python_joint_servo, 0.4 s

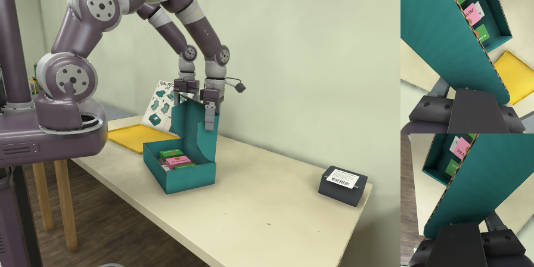R joints -10 26 23 85 -1 46 -125, 484 -114 221, 0 -1 -100, 70 71 -1, 67. L joints -11 31 13 92 -1 45 -123, 483 106 222, 0 1 -100, -71 71 0, 67. Torso joints 741. Base. Camera 64 -799 451, 46 83 -32, 88 -46 5
right.servo_j([-0.180, 0.445, 0.403, 1.485, -0.011, 0.810, -2.175])
right.gripper.move(0.067)
left.servo_j([-0.198, 0.533, 0.224, 1.600, -0.009, 0.784, -2.153])
left.gripper.move(0.067)
torso.move(0.741)
base.move(0.000, 0.000, 0.000)

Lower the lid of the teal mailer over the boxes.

right.servo_j([-0.191, 0.400, 0.442, 1.554, -0.011, 0.748, -2.152])
right.gripper.move(0.071)
left.servo_j([-0.209, 0.492, 0.260, 1.671, -0.009, 0.719, -2.133])
left.gripper.move(0.071)
